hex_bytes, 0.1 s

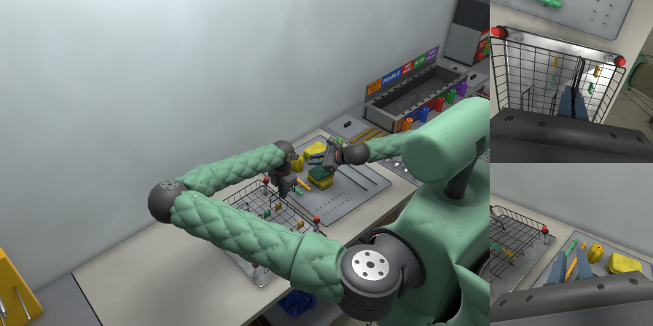R 202 1184 1358, -75 48 45, 33 -32 89, 20. L 70 1187 1168, 1 100 -1, 62 -1 -79, 3. Base. Camera 2171, -4 66 75, 100 6 0

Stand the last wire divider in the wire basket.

7A58B58518BB75F754D1C75483E84B7EE8027FEFF8800800800
